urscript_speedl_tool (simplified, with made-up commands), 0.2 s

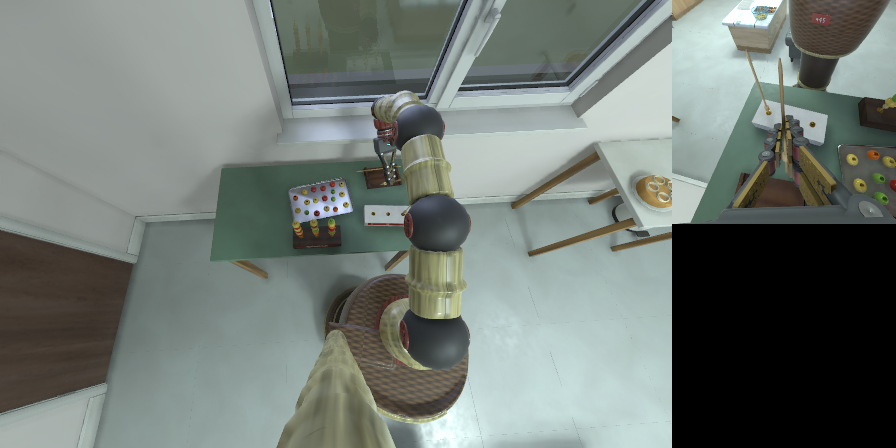R 233 886 541, 21 73 -65, -95 0 -31, 4. Base. Camera 1083, 0 93 36, 100 0 0

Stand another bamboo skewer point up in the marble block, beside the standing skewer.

speedl(in_tool([0.069, 0.024, 0.030, 0.62, 0.51, -0.54]), a=5)
rq_move(255)
set_base([0.000, 0.000, 0.00])
